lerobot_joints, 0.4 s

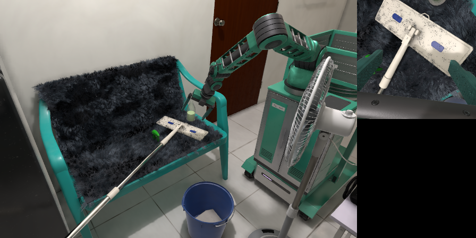R joints -7 64 -52 120 -21 -8 -60, 699 -437 602, 10 -46 -88, -67 62 -40, 126. Camera 1495 494 1331, -50 -68 -53, -81 59 0
{"j1.pos": -7.1, "j2.pos": 63.7, "j3.pos": -52.0, "j4.pos": 120.4, "j5.pos": -20.7, "j6.pos": -8.2, "j7.pos": -59.8, "grip.pos": 98}

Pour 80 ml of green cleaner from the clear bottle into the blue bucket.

{"j1.pos": -7.2, "j2.pos": 66.0, "j3.pos": -47.2, "j4.pos": 120.9, "j5.pos": -11.3, "j6.pos": -10.0, "j7.pos": -40.3, "grip.pos": 98}
